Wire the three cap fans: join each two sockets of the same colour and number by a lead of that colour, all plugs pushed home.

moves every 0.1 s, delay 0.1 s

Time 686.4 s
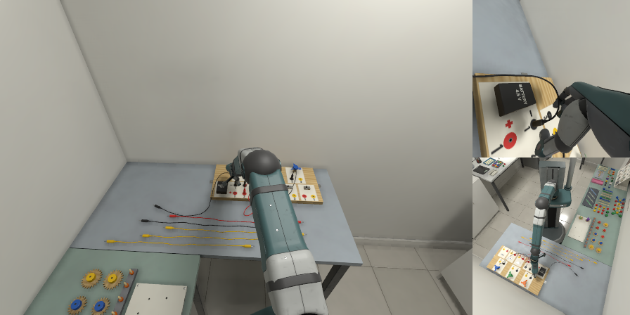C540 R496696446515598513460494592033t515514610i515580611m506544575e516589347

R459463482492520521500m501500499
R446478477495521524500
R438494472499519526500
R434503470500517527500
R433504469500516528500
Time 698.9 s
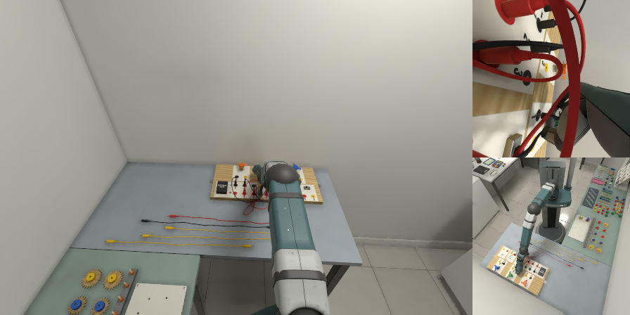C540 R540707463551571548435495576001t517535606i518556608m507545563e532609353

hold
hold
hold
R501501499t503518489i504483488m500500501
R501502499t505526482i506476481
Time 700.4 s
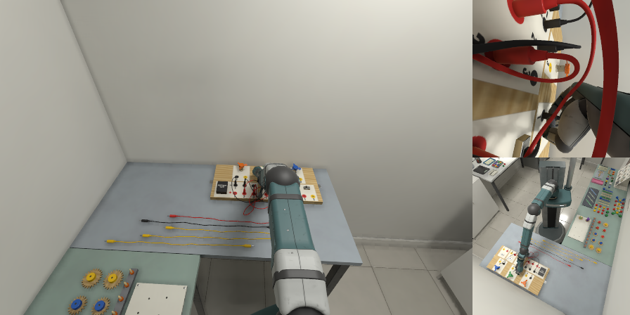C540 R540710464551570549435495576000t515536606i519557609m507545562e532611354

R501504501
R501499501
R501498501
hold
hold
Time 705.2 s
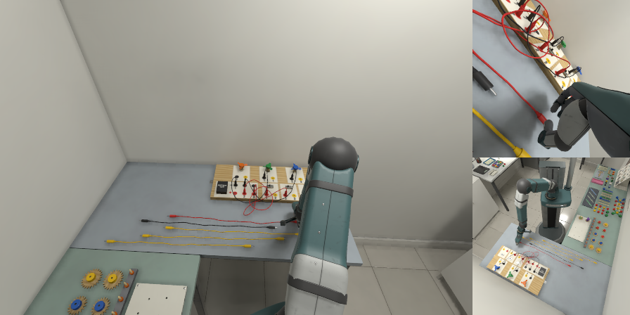C540 R571714394522598499504500600010t517528605i518562606m506544573e554578339

R499512500t501513495i502488494m500500497
R500511500t501501500i500501500m500499500
R500509500i499505502m500500501
Rt500495503i498508504
hold
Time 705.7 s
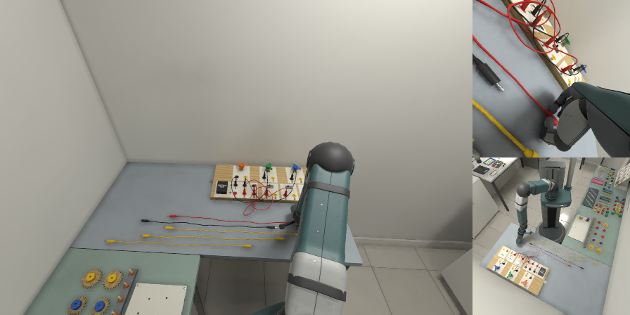C540 R571719394522598499504500600006t518531605i518561606m506543574e554582342

hold
Rt500504501i500497502
Ri500497501
Rt500504500i500496501
Rt500503500i500496501
Ri500496501
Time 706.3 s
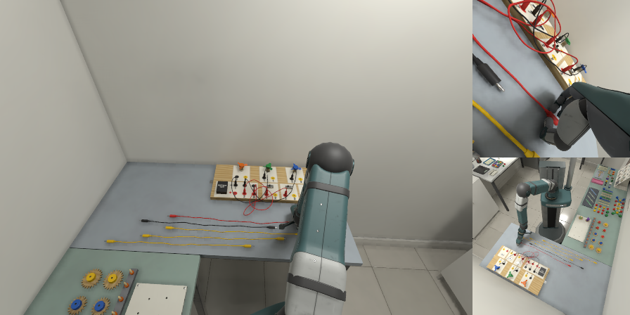C540 R571719394522598500504499600003t518534606i518560607m506544574e554582342

Rt500498499i500500501
Rt501501498i501497498m500500499
Rt501506496i501494496m500500497
Rt501509495i501492495
Ri501493497m500500497
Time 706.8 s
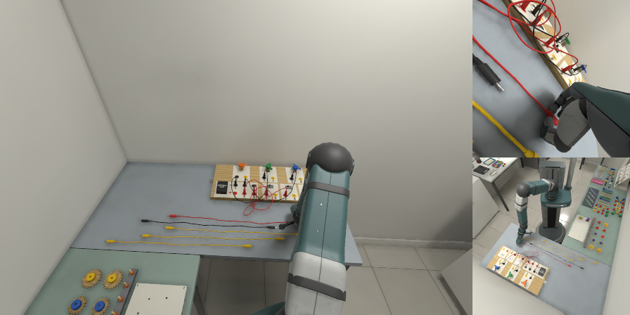C540 R571719394522598500504500600001t518535605i519558606m506544572e554582342

Rt501508497i502491497m500500497
Rm500500497
Rm500500497
Rt500509496i501490495m500500497
R500494499
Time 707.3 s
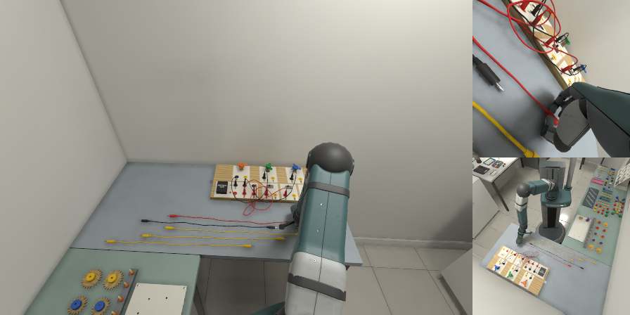C540 R571719394522598500504499600000t518536605i520557607m506544568e554582342

R500482499m500500497
R500468502502503502500t501508496i502491495m500500497
R499459504505508506500t501505498i501494497
R497455508509515511500t501503499i501496498m500501498
R496455510513520515500t500503499
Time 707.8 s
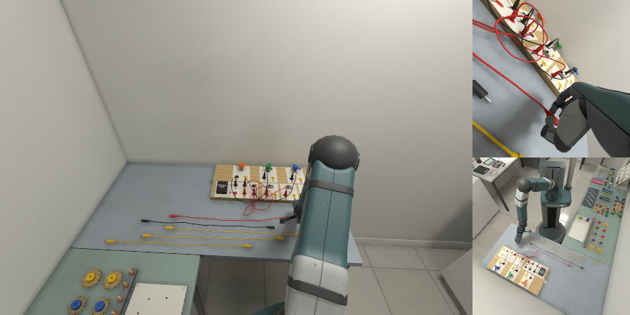C540 R570705395517599503512495599000t518536605i519557608m506544564e552570334

R496462512515522518500m500501499
R495471512515522519500
R495481512515522520500t500505498i500495497
R495489512516521521500t501506497i501494496
R494495512517520522500t501507497i501493496
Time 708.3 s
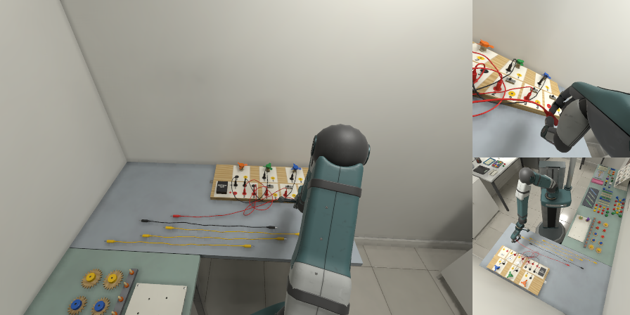C540 R567689402489595528553482583001t518535606i518557608m506545563e550564330

R494499512517519522500t501508497i502492495
R494500512517518523500t501509496i502491494
R495500512517517524500i502490494
R499501516516516523500t501510496
R506503521515515522500
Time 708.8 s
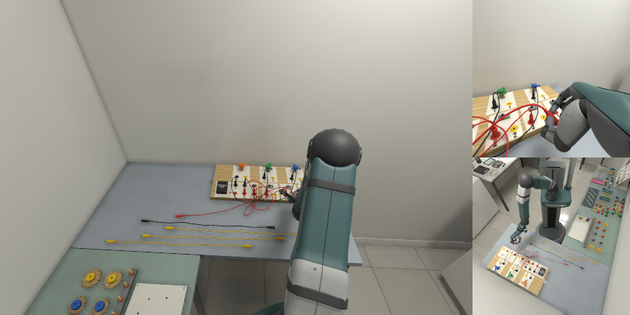C540 R563687410468573561582490556000t518536606i519557607m506545563e550571336

R520506529511512516500t501509497
R534508535506509508500t500506498i501493496
R542509537503507503500t500504499i501494497
R543511536501506501500t500505498i501493496
R534517527500504500500t501506497i502492495
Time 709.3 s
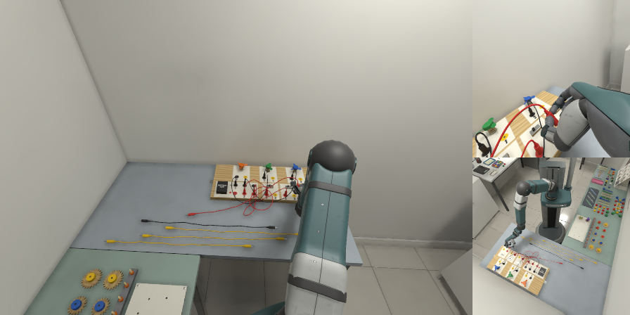C540 R576690428468557576592500539000t518536606i518557608m506545563e556584342

R522524515t501508496i502491494
R512527506500501499500t501509496i502490494
R506524501t501508496
R502516499t500505498i501493496
R501506499t500503499i501495497
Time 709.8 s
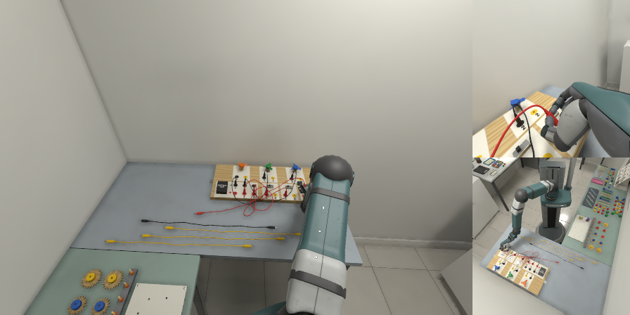C540 R584702434470557577593500536000t518536606i518557608m506545563e560596345

hold
hold
hold
hold
R501504501502501501500
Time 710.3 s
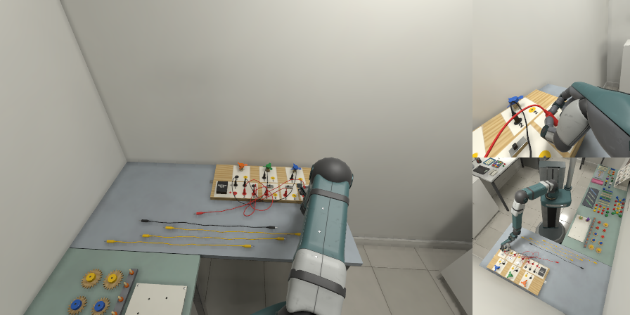C540 R584703434470557577593500536001t518535607i518557608m506545563e560597345

R502508501503502502500
R501509501
R500507500501501501500
R500505499
R500504499
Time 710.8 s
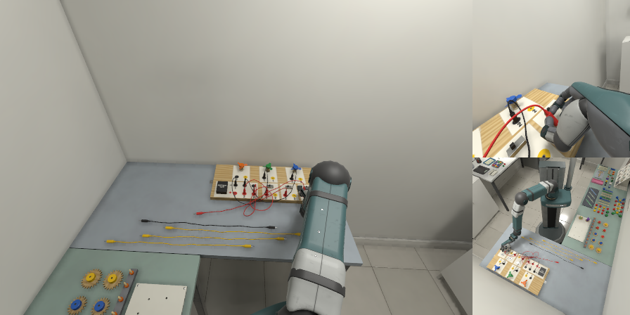C540 R585706434470554579594501535001t518535607i518557608m506545563e560601346

R500504499
R500503498
R501502498
R501501497500500499500
R501501496499499497500t500505498i501494496
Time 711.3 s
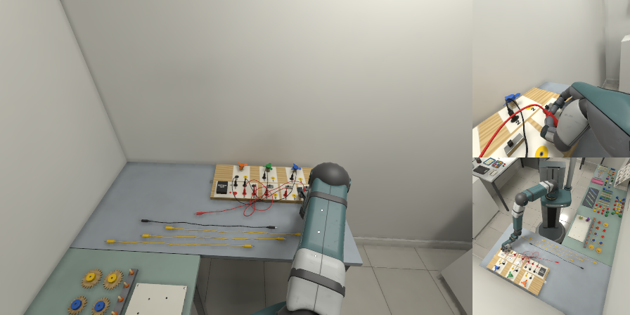C540 R585707434471554579594501534001t518535607i518557608m506545563e561602346

R502500494497498496500t500507497i501493495
R502501493495498495500t500508497i502492495
R502501493494497494500t500509496i502491494
R502501495488494492500t500510495i502490494
R502501498483491490500t500511495i502489494
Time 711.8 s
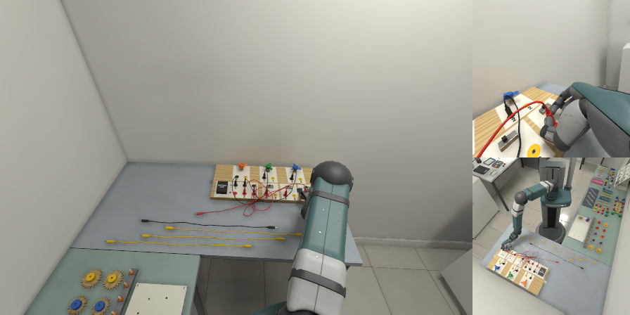C540 R586707431472562574592495539001t519535607i519557607m506545563e561598345

R501502499487493493500t500509495i502491495
R500503500t499511494i502490494
R500503501
hold
hold
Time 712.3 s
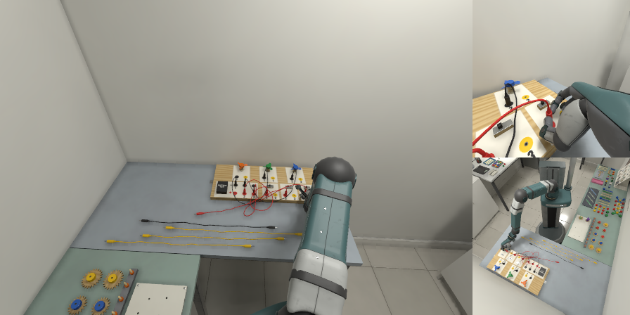C540 R586709430473574561588494546002t519534607i521556607m506545563e561596344

hold
hold
Rt501514492i501488492
R502501500t502523486i502481486m500500501
R502503500t504528480i505477481
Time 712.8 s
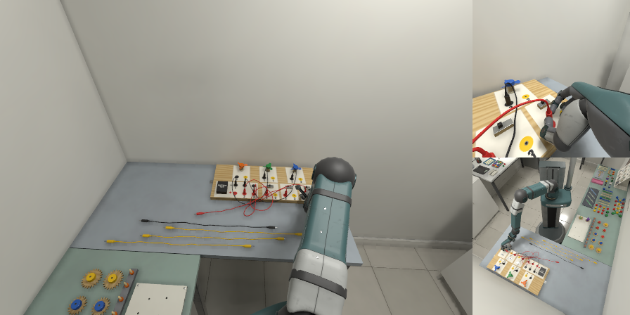C540 R586709430473574561588494546002t518534607i519556607m506545563e561596344

R501505499
R500508500t503528479m500500499
R500510500i506477482
R500511500
R499512499
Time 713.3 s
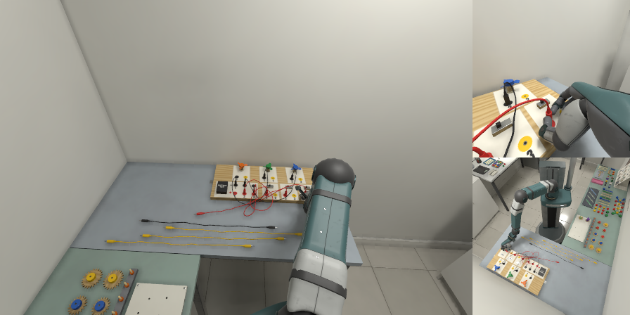C540 R587710430473574562589494546002t522534608i519556606m506545563e562597345

R499511500
R500509500
R500509500499500500500
hold
hold
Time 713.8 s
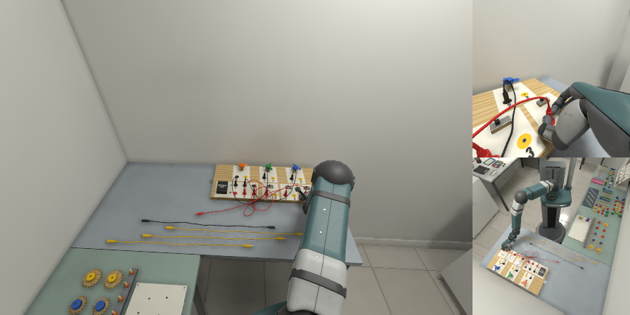C540 R587711430473574562588493546001t523535607i519556606m506545563e562598346

R500504500
R500499500
R500498500
hold
Rt499525481i505478484
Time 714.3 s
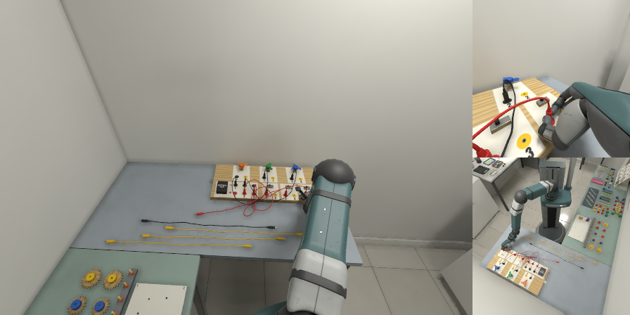C540 R587711430473574561588494546000t522535607i519556607m506545563e562597345

Rt500527478i506477481
Rt499522485i504481487
R499501501t499508496i501493497
R499503501t500499500i500501500
Rt500497500i499503500
Rt500495500i499506500
R500501501t496484499i498518500m500499505
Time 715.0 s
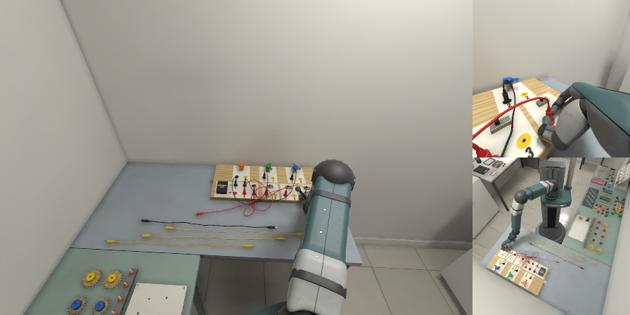C540 R587711430473574562588494546004t523533607i518558607m506545563e561598345

R500497499t494478502i497522503m500499506
R503490493500501500500t494484502m500500506
R505484487499501499500m500500506
R504476485496498496500t498499500i500502500m500500506
R500472486492494493500
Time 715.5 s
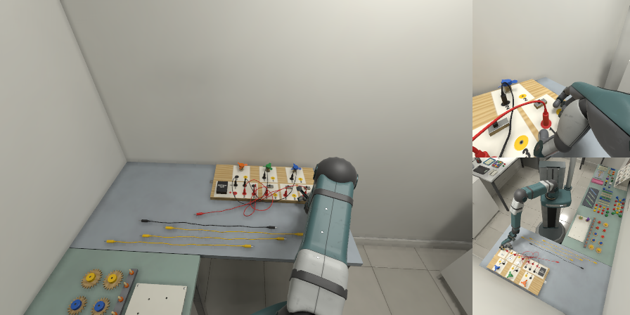C540 R588707426474575561589494546035t516513609i515580610m506544571e562591342

R494472492487488488500t499501500
R488474498483482485500
R485475502482479484500
R484475502482477484500
R481476501483476485500
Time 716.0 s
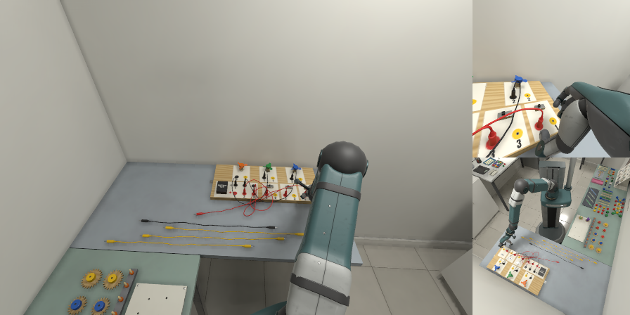C540 R584694422482593533570489570034t515514609i516580610m506544574e557575336

R474478500484476487500
R457484497489479491500
R440491493494484496500
R430498490497488501500
R428501490499491503500
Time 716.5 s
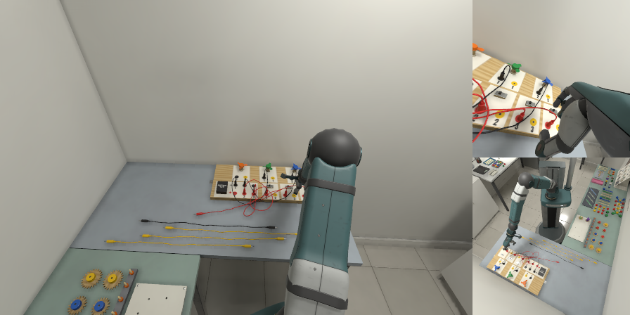C540 R564686420491599509539495592034t515514609i516580610m506544574e545566333

R428502491500492504500
R427502491500492504500
R427502490500491504500
R427502490500491504500
R428503490499491504500
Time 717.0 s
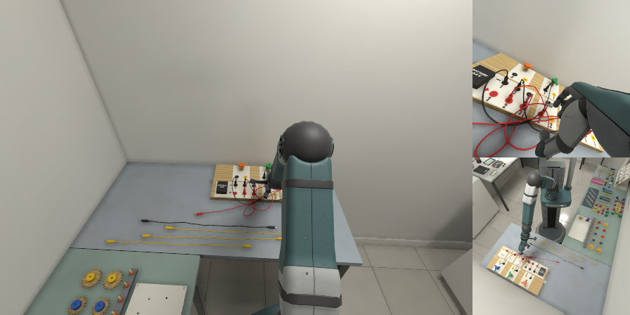C540 R527687414484598507524498597034t515514609i516580610m506544574e530563332

R429505490499491504500
R431508490499491504500
R433512491500490503500
R438517492500490502500
R443522492500491502500
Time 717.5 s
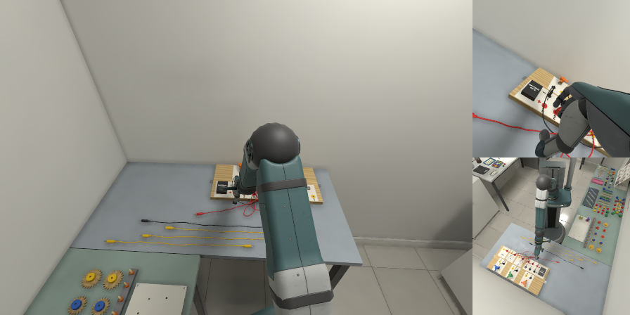C540 R492691409478597502507499600034t515514609i516580610m506544574e514567334

R448527492500491501500
R453529493500492501500
R462525494500493500500
R473518496500495500500
R485509498
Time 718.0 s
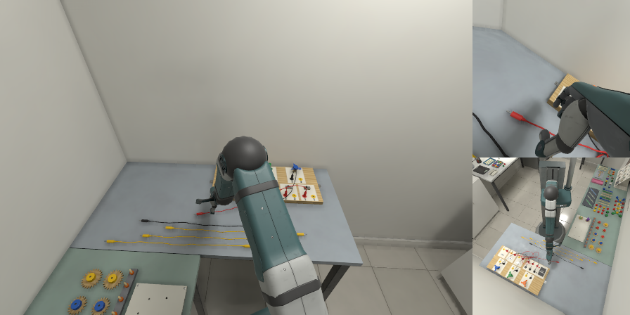C540 R469704405477597498493500600034t515514609i516580610m506544574e503578337

hold
hold
R500500499
Rt501504497i501494498
R497503500500499500500t502511497i502488498
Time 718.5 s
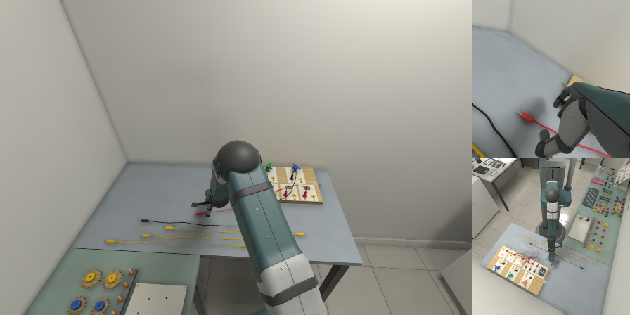C540 R467705405476597498491500600033t515514609i516580610m506544574e502578338

R494506500t502512497
R490509500500497499500t502512499
R486511500500496499500i500494500
R485513500500496499500t499497500i500497499
R487514499500497499500t500503498i502489495m500500498
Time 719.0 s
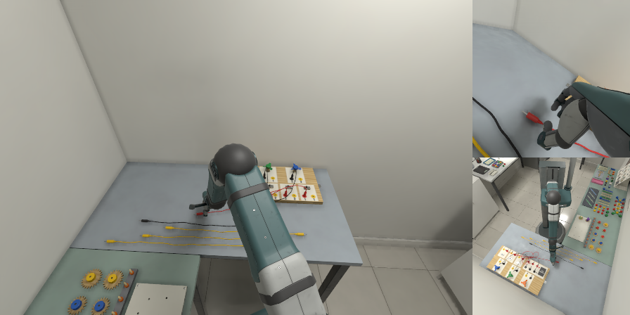C540 R462710405478597497487500599012t518529606i517567608m506544574e498583339

R491514500501498500500t500499500i500498500m500500501
R495514500t501502500m500500501
R498513500500499500500t500502499i500499500m500500501
R499512499t500501500i500502500
R500510499500500500500
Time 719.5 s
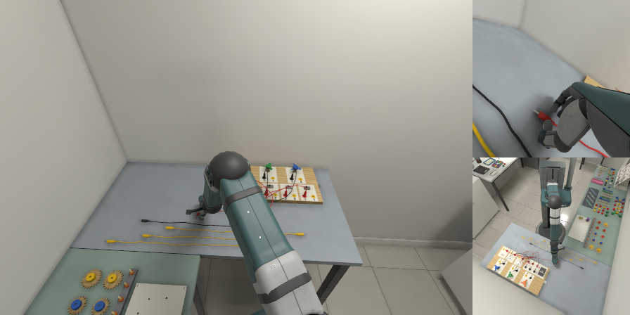C540 R459717405479598496484500599009t517529605i518562607m506544574e496589341

R500508500t500500501
R500505501
Ri500500501
hold
hold
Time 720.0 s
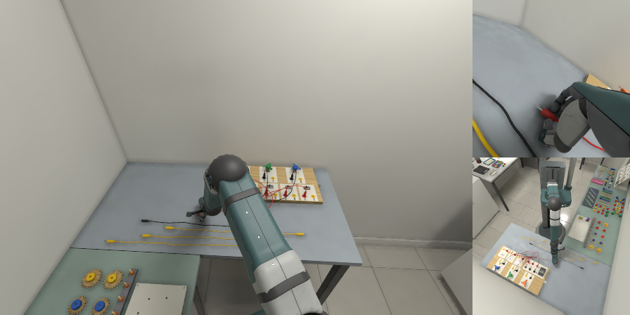C540 R459719405478598497484500599009t518530606i518564608m506544574e496591341

Rt500504501i500495501
Ri500495500
Rt500504500i500495500
Rt500503500i501495500
Ri501495500
Rt500498500i500499500
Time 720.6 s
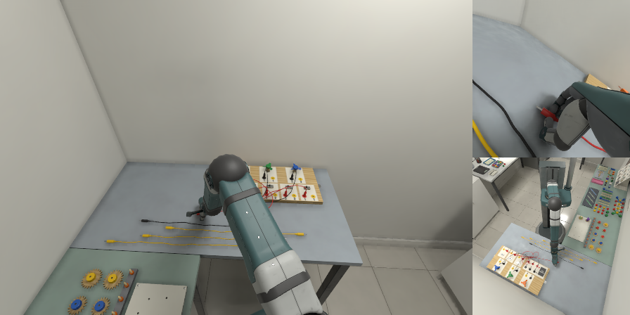C540 R459719405478598497484500599002t518534606i518558608m506544574e496591341

Rt500501498i500497498m500500499
Rt500506497i501494496m500500497
Rt501509496i502492495
Rm500500497
Rt501509496i502491496m500500497
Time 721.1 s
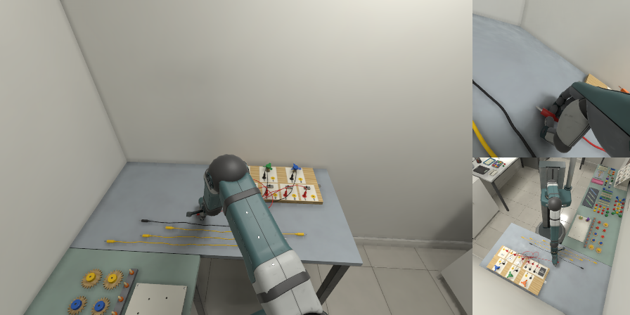C540 R459719405478598497484500599000t518535605i519556606m507544571e496591341

R500501499i501491496m500500497
Rm500500497
Rt501509496m500500497
hold
R501496499m500500497
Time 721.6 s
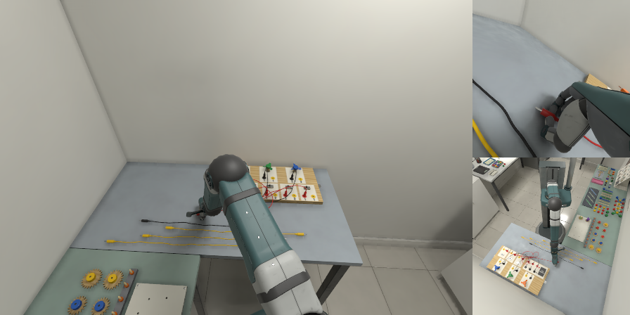C540 R459719405478598497484500599000t518535605i519556607m507544567e496591341

R501485499
R506471500502498498500t501508496i501492496m500500497
R518459501505495495500t501505498i501495498m500501498
R533454501509491491500t501503499i501496499
R545453501513488487500t501504499i501496498
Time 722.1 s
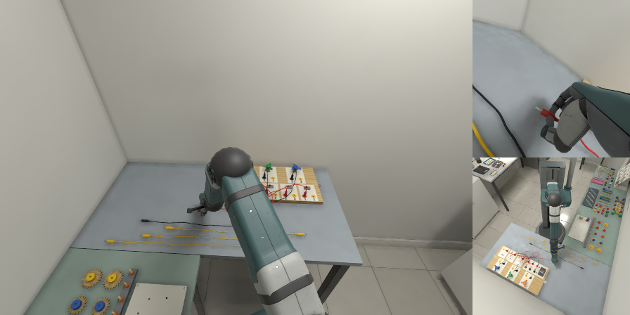C540 R464706405483599501479496598000t518535605i519556608m507545563e501577337

R553458500515486483500t501505498i501494497
R560467500516485479500t501506497i501493496
R565478501517485476500t501508496i501492495
R569488502518486474500t501509496i501492495
R570495502517487472500t501510495i501491494
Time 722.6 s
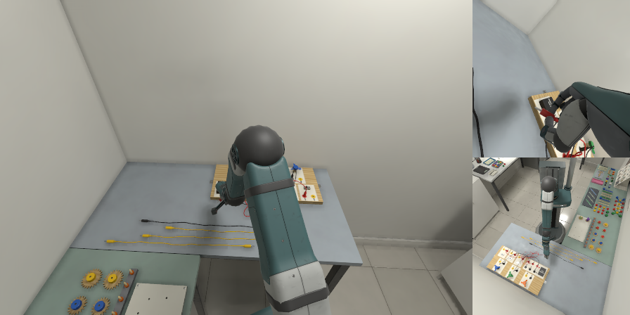C540 R494689406513595529451481585000t518535606i519556608m507545563e516564331

R570499501516488470500
R568501502514490469500i502490495
R565501505513491468500t501510496
R544502513511491472500
R505504528507490482500
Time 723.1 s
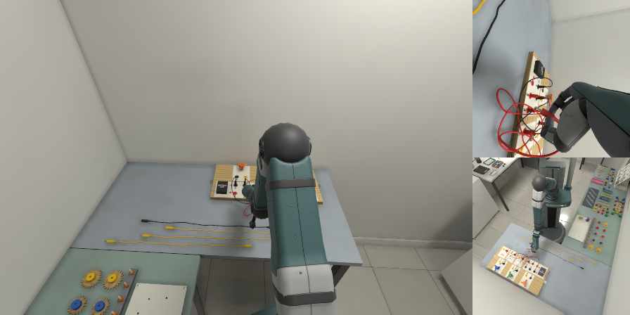C540 R529687409549566557428494569000t518535606i520556608m507545563e527568336

R473505540503490491500t501509496i500491495
R457505543501491497500t502508496i500492495
R452505541500491499500t502509496i501491495
R450505540500492500500t502510495i502490494
R455510534500493501500
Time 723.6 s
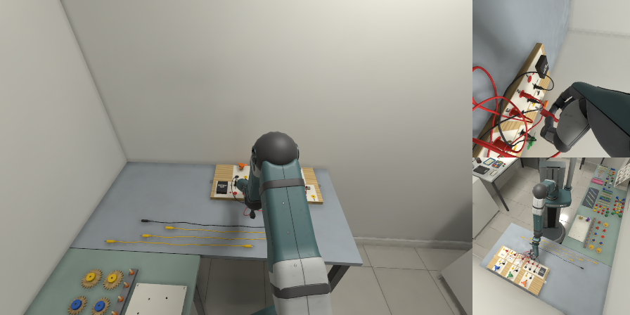C540 R514689430547557568417501556000t519535606i520556608m507545563e519578342

R466519524500495501500
R479526513
R489527505
R495521501t500510496i502490495
R498510499t499506498i501493497
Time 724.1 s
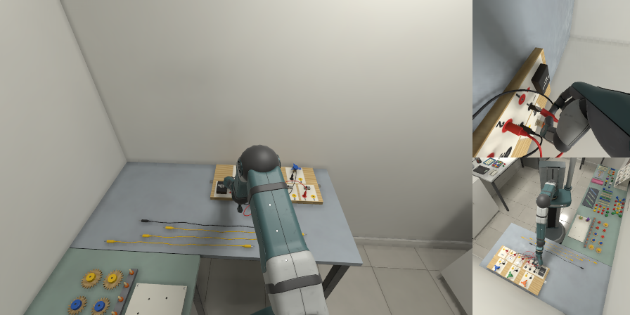C540 R502700439542557571414500551000t519535606i519556608m507545563e514590347

R499503499t500505498i501495497
Ri501494497
R499500500
R500501500498501502500
R500505500495504505500
